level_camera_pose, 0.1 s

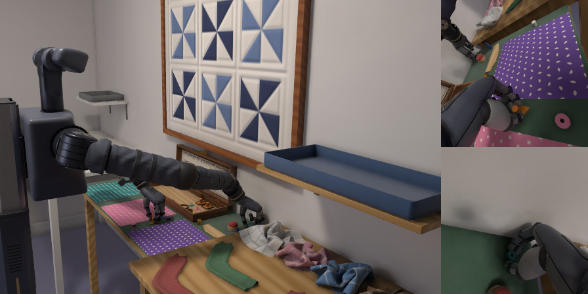R 131 690 1575, 1 100 0, 99 -1 14, 20, tips 15 30 124, 23 64 125, 6 64 125, -10 40 66, -21 39 60. L -267 685 1617, 0 100 0, -90 0 44, 8, tips 15 -34 125, 24 -57 126, 6 -57 126, -10 -40 66, -21 -39 60. Base. Camera 705, 0 23 97, 100 -1 0
R533672644501600500599499514020t500500500i500500500m500500500r500500500l500500500 L433671654500600500410500544008t500500500i500500500m500500500r500500500l500500500 B500500500

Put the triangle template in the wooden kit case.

R533672644501600500599499513012t500504500i500495500m500495500 L433671654500600500410500544000t499498500i500502500m500504500l501500499
